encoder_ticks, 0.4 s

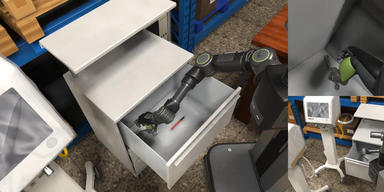R joints 58 37 94 83 23 67 -78, 581 -118 601, 12 8 -99, 82 -57 6, 18, tips 19 27 98, 20 73 97, 6 50 70, -12 46 63, -26 44 58. Torso joints 621. Camera 466 488 1638, 9 -62 -78, -99 -1 -10
2712,2465,3116,2990,2304,2805,1161,18,19,27,98,20,73,97,6,50,70,-12,46,63,-26,44,58,621

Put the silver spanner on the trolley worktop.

2671,2310,3136,2662,2320,2743,1301,18,18,27,97,20,73,98,6,50,70,-12,46,63,-26,44,58,620
